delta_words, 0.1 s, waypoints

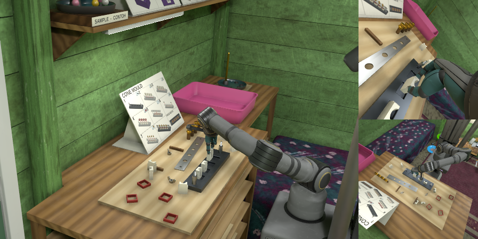R 171 759 1480, 0 100 0, 42 0 91, 16, tips 13 19 104, 12 56 105, 6 38 53. Base. Camera 854, 2 39 92, 100 -5 0

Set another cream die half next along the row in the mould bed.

R left 1 down 16 near 2 tipaway 0 close 16t501511497i502490498m500500500 B500500500
